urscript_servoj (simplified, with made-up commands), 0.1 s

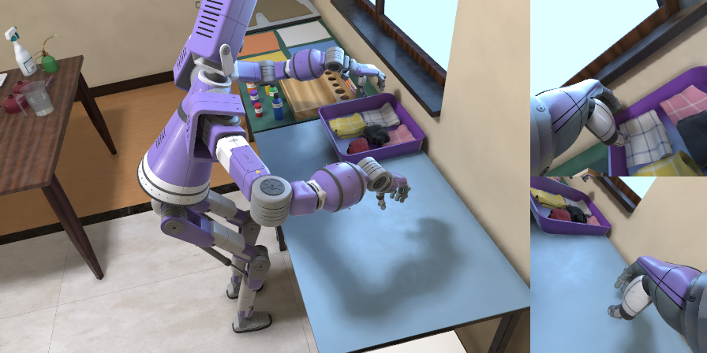R joints 99 82 -83 101 95 -41 -16, 506 -363 896, 3 1 -100, 87 50 3, 37, tips 15 21 124, 21 73 125, 4 73 125, -13 73 122. L joints 79 34 -43 86 27 -62 35, 691 203 914, 25 -1 -97, -97 1 -25, 51, tips 15 -14 125, 21 -80 126, 4 -80 125, -13 -81 122. Torso joints 405. Base. Camera 67 -1238 1876, 7 75 -66, 97 -21 -13
right: servoj([1.7210, 1.4225, -1.4402, 1.7563, 1.6541, -0.7132, -0.2745])
right: rq_move(158)
right: set_thumb([0.015, 0.021, 0.124])
right: set_index([0.021, 0.073, 0.125])
right: set_middle([0.004, 0.073, 0.125])
right: set_ring([-0.013, 0.073, 0.122])
left: servoj([1.3769, 0.5980, -0.7538, 1.4926, 0.4779, -1.0891, 0.6157])
left: rq_move(119)
left: set_thumb([0.015, -0.014, 0.125])
left: set_index([0.021, -0.080, 0.126])
left: set_middle([0.004, -0.080, 0.125])
left: set_ring([-0.013, -0.081, 0.122])
set_torso([0.405])
set_base([0.000, 0.000, 0.0000])

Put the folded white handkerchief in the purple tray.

right: servoj([1.7210, 1.4228, -1.4402, 1.7568, 1.6532, -0.7132, -0.2737])
left: servoj([1.3881, 0.6330, -0.7359, 1.6009, 0.5261, -1.2117, 0.6313])
left: rq_move(99)
left: set_thumb([0.014, -0.008, 0.125])
left: set_index([0.021, -0.086, 0.126])
left: set_middle([0.004, -0.086, 0.125])
left: set_ring([-0.013, -0.087, 0.122])
